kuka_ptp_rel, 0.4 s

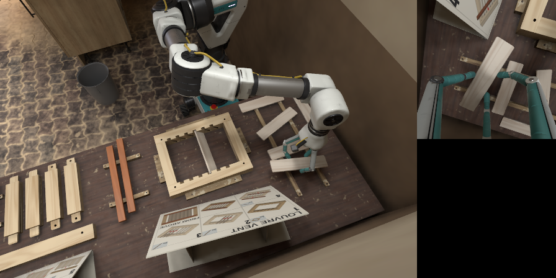R joints 120 12 -108 84 103 -80 -92, 704 22 82, 8 -5 -100, -94 32 -10, 59, tips 0 -37 199, 30 18 200, -31 19 199. Torso joints 193. Base. Camera 891 -364 930, -43 14 -89, 40 91 -5

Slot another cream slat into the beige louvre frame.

PTP_REL {A1 7.40, A2 5.44, A3 -4.19, A4 22.24, A5 -2.06, A6 -0.42, A7 39.62}
GRIP(44.7)
SET_index({index_x 1.0, index_y -0.7, index_z -0.1})
SET_middle({middle_x -0.7, middle_y -1.0, middle_z 0.2})
SET_torso({t1 1.1})
